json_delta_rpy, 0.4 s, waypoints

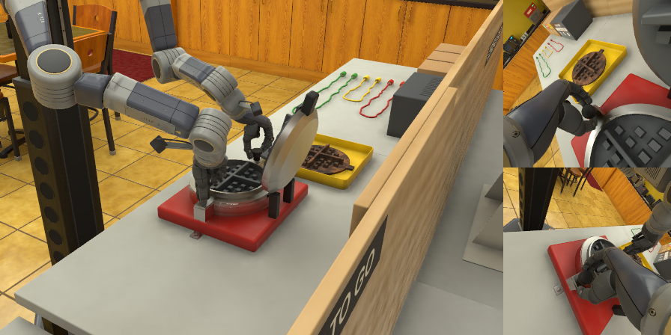R 500 -129 900, 0 0 -100, -58 81 0, 34, tips 15 22 124, 24 71 125, 6 72 125, -10 40 66, -21 39 60. L 500 128 901, 1 0 -100, -32 -95 -1, 33, tips 15 -23 125, 24 -70 126, 6 -72 125, -10 -40 66, -21 -39 60. Base. Camera 1051 -922 1484, -42 78 -47, 87 49 3

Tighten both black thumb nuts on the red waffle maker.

{"right": {"position": {"x": 1.1, "y": 1.7, "z": 0.9}, "rotation": {"roll": 0.3, "pitch": 0.2, "yaw": 21.0}, "grip": 0.24, "thumb": {"thumb_x": 0.1, "thumb_y": 7.3, "thumb_z": 0.0}, "index": {"index_x": 0.1, "index_y": -0.6, "index_z": 0.1}, "middle": {"middle_x": 0.0, "middle_y": -6.9, "middle_z": 0.0}, "ring": {"ring_x": -0.1, "ring_y": -0.1, "ring_z": 0.3}, "little": {"little_x": 0.3, "little_y": -0.1, "little_z": 0.1}}, "left": {"position": {"x": -0.8, "y": -0.5, "z": 0.2}, "rotation": {"roll": 0.0, "pitch": 0.8, "yaw": 21.0}, "grip": 0.11, "thumb": {"thumb_x": 0.9, "thumb_y": -15.2, "thumb_z": -3.9}, "index": {"index_x": -0.8, "index_y": 9.4, "index_z": -1.8}, "middle": {"middle_x": 0.0, "middle_y": 8.3, "middle_z": -2.3}, "ring": {"ring_x": 0.0, "ring_y": 0.0, "ring_z": -1.0}, "little": {"little_x": 0.0, "little_y": 0.0, "little_z": -2.0}}, "base": {"forward": -0.1, "left": 0.0, "turn_left": 0.0}}
